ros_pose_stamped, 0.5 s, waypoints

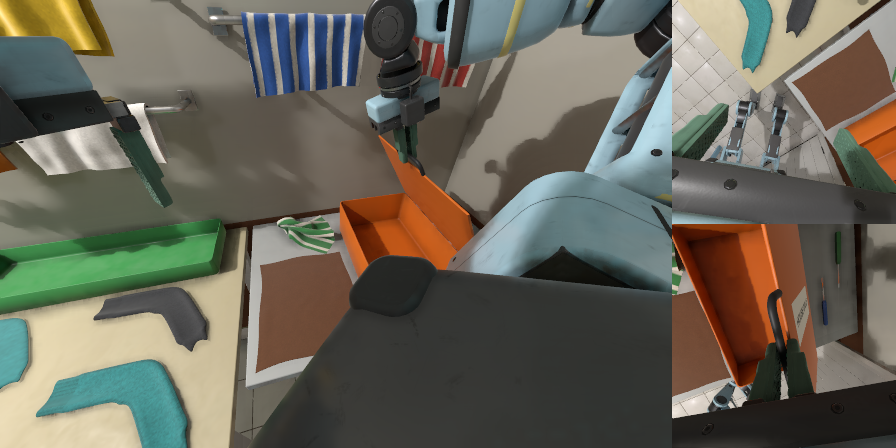R 308 -507 1116, -20 -25 -95, -61 -73 32, 8. L 428 -61 1178, 0 0 -100, 0 -100 0, 110. Base. Head -54 40. Camera 171 -69 1299, 45 -62 -64, -81 -58 0
right_pose: {position: {x: 0.3080, y: -0.5070, z: 1.1155}, orientation: {x: 0.927, y: -0.337, z: -0.053, w: 0.155}}
right_gripper: {position: 0.0080}
left_pose: {position: {x: 0.4280, y: -0.0610, z: 1.1776}, orientation: {x: -1.000, y: -0.001, z: 0.000, w: 0.000}}
left_gripper: {position: 0.1100}
base: {forward: 0.0000, left: 0.0000, turn_left: 0.000}
head: {pan: -0.948, tilt: 0.700}

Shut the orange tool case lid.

right_pose: {position: {x: 0.3231, y: -0.4883, z: 1.0985}, orientation: {x: 0.927, y: -0.333, z: -0.060, w: 0.163}}
right_gripper: {position: 0.0060}
left_pose: {position: {x: 0.4279, y: -0.0607, z: 1.1776}, orientation: {x: -1.000, y: -0.001, z: 0.000, w: 0.000}}
base: {forward: -0.0001, left: 0.0001, turn_left: 0.000}
